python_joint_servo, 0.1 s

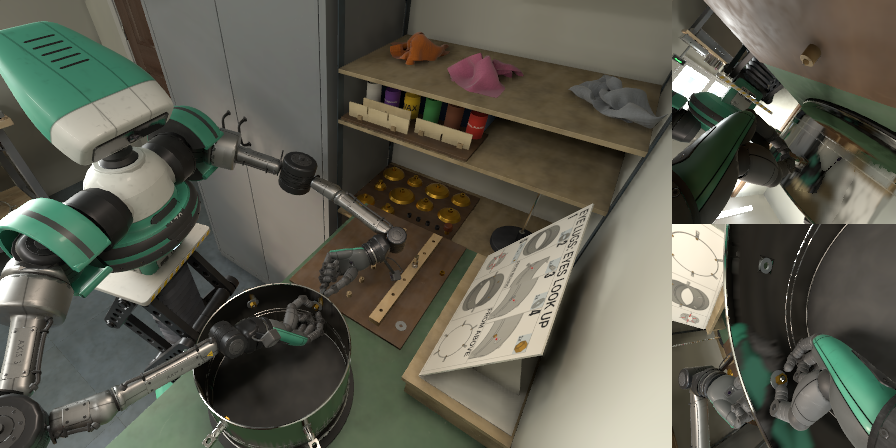R joints 67 62 -89 121 49 -19 159, 462 -28 110, 21 98 -1, 58 -13 -80, 10, tips 17 29 106, 18 65 108, 6 43 74, -10 41 66, -22 39 60. L joints 74 18 -82 40 147 -111 143, 470 14 115, -22 -97 0, 89 -21 40, 0, tips 15 -38 124, 16 -54 125, 6 -45 63, -10 -43 56, -22 -41 51. Torso joints 346. Base. Camera 664 -488 833, -23 70 -68, 95 32 0
right.servo_j([1.174, 1.090, -1.546, 2.115, 0.861, -0.331, 2.779])
right.gripper.move(0.010)
right.move_thumb(0.017, 0.029, 0.106)
right.move_index(0.018, 0.065, 0.108)
right.move_middle(0.006, 0.043, 0.074)
right.move_ring(-0.010, 0.041, 0.066)
right.move_little(-0.022, 0.039, 0.060)
left.servo_j([1.292, 0.306, -1.431, 0.703, 2.566, -1.929, 2.493])
left.gripper.move(0.000)
left.move_thumb(0.015, -0.038, 0.124)
left.move_index(0.016, -0.054, 0.125)
left.move_middle(0.006, -0.045, 0.063)
left.move_ring(-0.010, -0.043, 0.056)
left.move_little(-0.022, -0.041, 0.051)
torso.move(0.346)
base.move(0.000, 0.000, 0.000)

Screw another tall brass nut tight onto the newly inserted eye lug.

right.servo_j([1.178, 1.090, -1.549, 2.114, 0.870, -0.334, 2.776])
right.gripper.move(0.008)
right.move_thumb(0.017, 0.032, 0.106)
right.move_index(0.018, 0.062, 0.108)
right.move_middle(0.006, 0.043, 0.073)
right.move_little(-0.021, 0.039, 0.060)
left.servo_j([1.291, 0.308, -1.430, 0.706, 2.565, -1.927, 2.490])
left.move_thumb(0.016, -0.043, 0.122)
left.move_index(0.017, -0.050, 0.124)
left.move_middle(0.007, -0.045, 0.065)
left.move_ring(-0.010, -0.043, 0.057)
left.move_little(-0.021, -0.041, 0.052)
base.move(0.000, 0.000, -0.001)
